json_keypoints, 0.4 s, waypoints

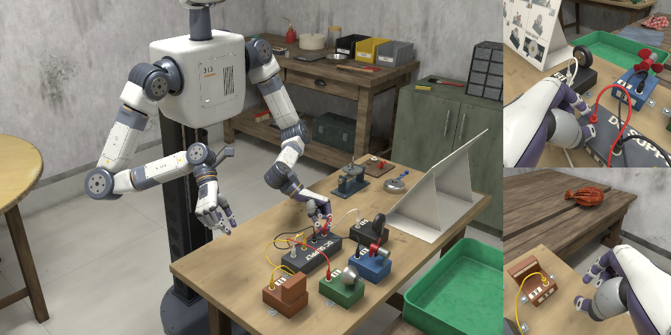R 456 -263 187, 53 25 -81, 43 -90 0, 11, tips 15 28 124, 15 66 125, 6 44 74, -10 40 66, -22 39 60. L 541 56 70, 56 -27 -78, -50 -86 -6, 0, tips 15 -37 124, 18 -57 126, 7 -45 63, -10 -43 56, -22 -42 51. Base. Camera 1298 -981 937, -64 62 -46, 70 72 -2
{"right": {"points": [392.8, -293.2, 284.5, 449.3, -248.9, 187.1, 462.9, -277.1, 187.2], "thumb": [15.3, 28.5, 124.5], "index": [15.3, 65.6, 125.1], "middle": [6.4, 44.0, 73.8], "ring": [-9.7, 40.4, 65.7], "little": [-21.5, 39.2, 59.6]}, "left": {"points": [473.9, 88.6, 164.1, 536.2, 47.3, 69.6, 546.2, 64.6, 70.8], "thumb": [14.8, -36.9, 123.7], "index": [18.1, -57.1, 126.2], "middle": [6.5, -44.9, 63.1], "ring": [-10.0, -43.0, 55.7], "little": [-21.9, -42.1, 50.6]}, "base": [0.0, 0.0, 0.000]}

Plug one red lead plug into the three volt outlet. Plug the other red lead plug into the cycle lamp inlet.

{"right": {"points": [394.2, -292.9, 284.1, 450.6, -248.6, 186.6, 464.1, -276.8, 186.7], "thumb": [15.1, 28.2, 125.2], "index": [14.4, 65.7, 125.1], "middle": [6.3, 44.1, 74.0], "ring": [-9.8, 40.3, 65.4], "little": [-21.3, 39.3, 59.7]}, "left": {"points": [473.5, 87.1, 153.6, 536.5, 49.5, 58.1, 546.4, 66.8, 59.9], "thumb": [16.3, -59.5, 114.2], "index": [19.9, -33.7, 115.8], "middle": [6.5, -45.0, 63.0], "ring": [-10.0, -43.1, 55.4], "little": [-21.3, -41.6, 51.1]}, "base": [0.0, -0.1, 0.000]}
